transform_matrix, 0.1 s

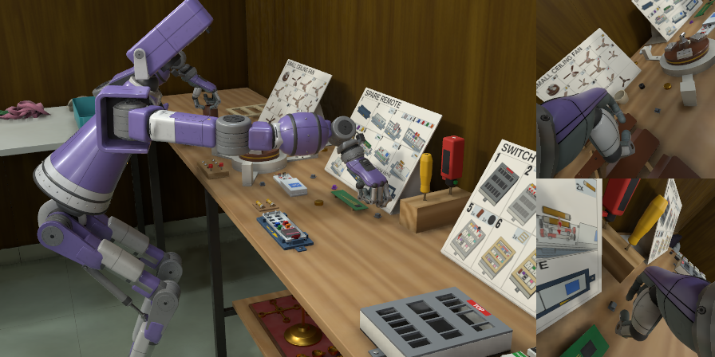R 731 -387 34, 0 1 -100, 61 -80 -1, 10, tips 17 29 106, 18 65 107, 7 43 74, -10 40 66. L 291 438 128, 0 0 -100, -100 9 0, 7, tips 17 -31 106, 18 -63 108, 6 -43 74, -10 -41 66. Base. Camera 328 -1963 696, 7 94 -34, 100 -9 -3
right matrix: 0.796 0.605 -0.004 0.731 0.605 -0.796 0.008 -0.387 0.001 -0.009 -1.000 0.034; gripper: 0.010; thumb: 0.017 0.029 0.106; index: 0.018 0.065 0.107; middle: 0.007 0.043 0.074; ring: -0.010 0.040 0.066
left matrix: -0.094 -0.996 0.004 0.291 -0.996 0.094 -0.003 0.438 0.003 -0.004 -1.000 0.128; gripper: 0.007; thumb: 0.017 -0.031 0.106; index: 0.018 -0.063 0.108; middle: 0.006 -0.043 0.074; ring: -0.010 -0.041 0.066
base: 0.000 0.000 0.000

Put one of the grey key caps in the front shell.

right matrix: 0.791 0.612 0.002 0.738 0.612 -0.791 0.002 -0.386 0.002 0.000 -1.000 0.027
left matrix: -0.093 -0.996 0.004 0.291 -0.996 0.093 -0.003 0.438 0.003 -0.004 -1.000 0.128; thumb: 0.017 -0.031 0.107; index: 0.017 -0.063 0.108; middle: 0.006 -0.043 0.075
